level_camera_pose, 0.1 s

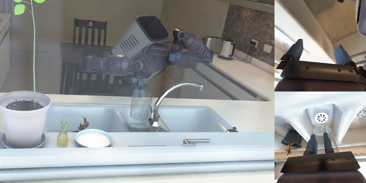R 96 651 1685, 7 94 -33, 96 3 27, 22. L 342 508 2147, 0 100 0, 50 0 87, 94. Camera 919, 5 35 94, 99 -14 0
R524663671507594467596503527022 L586627787500600500550500587094

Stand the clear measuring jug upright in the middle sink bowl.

R525674671507594467596502527000
